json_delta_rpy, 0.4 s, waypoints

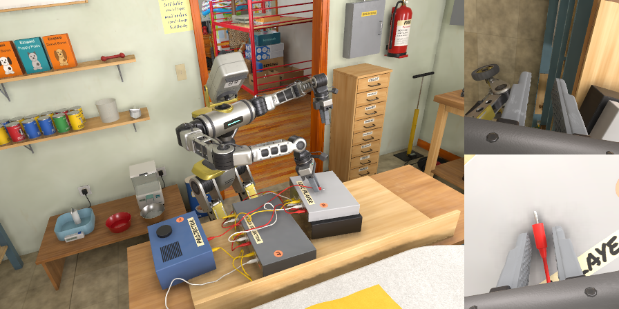R 546 50 152, 32 20 -92, 52 -85 0, 25. L 338 404 272, 16 5 -99, 88 -46 12, 24. Base. Camera 1180 -850 897, -70 54 -47, 65 76 -10

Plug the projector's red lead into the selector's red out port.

{"right": {"position": {"x": -0.6, "y": 1.1, "z": -1.9}, "rotation": {"roll": -0.4, "pitch": 0.3, "yaw": 0.1}, "grip": 0.00}, "left": {"position": {"x": 0.9, "y": -0.2, "z": -0.7}, "rotation": {"roll": 0.0, "pitch": 0.1, "yaw": 0.0}}}
